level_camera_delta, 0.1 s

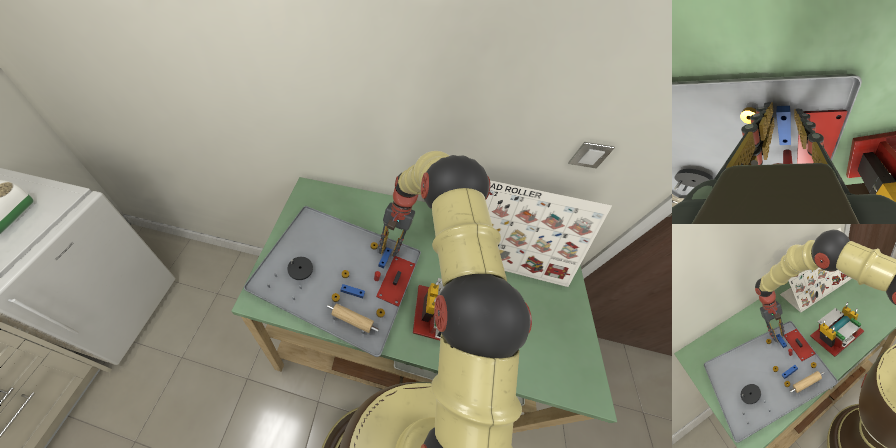R 195 944 621, -11 97 -23, 89 0 -45, 34. Base. Camera 974, 0 79 61, 100 0 0

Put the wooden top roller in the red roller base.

R500500500500500500500 B500500500
